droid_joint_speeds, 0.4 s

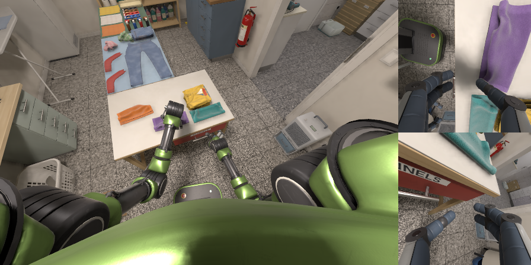R joints -12 -16 99 3 -56 62, 493 -205 812, 72 -40 -57, 17 -69 70, 33, tips 0 -26 145, 12 25 147, -12 25 147. L joints -23 12 100 -20 -78 -149, 554 58 942, -3 0 -100, 99 17 -3, 41, tips 0 29 145, 12 -28 147, -12 -28 147. Torso joints 698. Base. Head -9 63. Camera 95 -10 1683, 45 -7 -89, -15 -99 0

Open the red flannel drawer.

[-0.06, -0.02, -0.14, -0.06, 0.10, -0.61, 0.73, 0.000, 0.000, 0.000, 0.000, 0.000, 0.000, 0.000, 0.000, 0.000, 0.00, 0.00, 0.00, 0.00, 0.00, 0.00, 0.68, 0.000, 0.000, 0.000, 0.000, 0.000, 0.000, 0.000, 0.000, 0.000, 0.000, 0.000, 0.000, 0.000, 0.00, 0.00]
